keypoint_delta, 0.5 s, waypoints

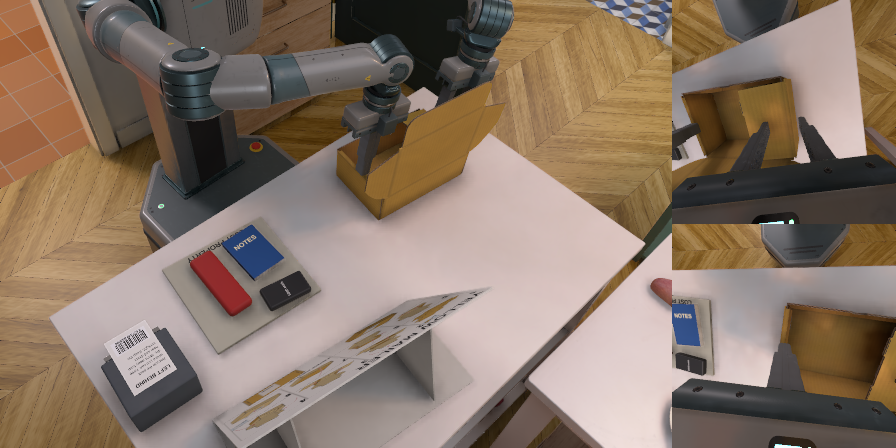R 82 930 846, -12 99 -8, 82 14 56, 0. L 264 925 969, -19 97 -14, 80 23 55, 54. Base. Camera 1021, 2 80 60, 100 -3 0

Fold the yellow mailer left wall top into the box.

R500513498500500502500500502 L468541477543490530547523533 B500500500
